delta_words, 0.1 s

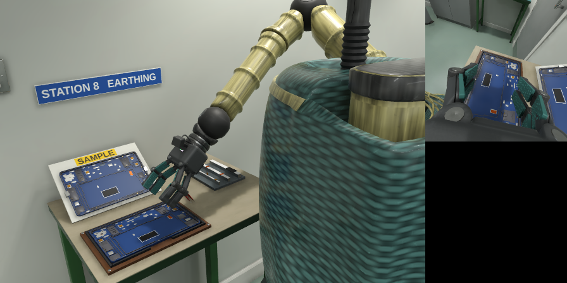R -152 431 794, -62 63 -47, -60 0 80, 80. Camera 1337, -1 35 94, 100 4 0

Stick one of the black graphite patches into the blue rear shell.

R right 13 up 30 away 24 ccw 1 open 4
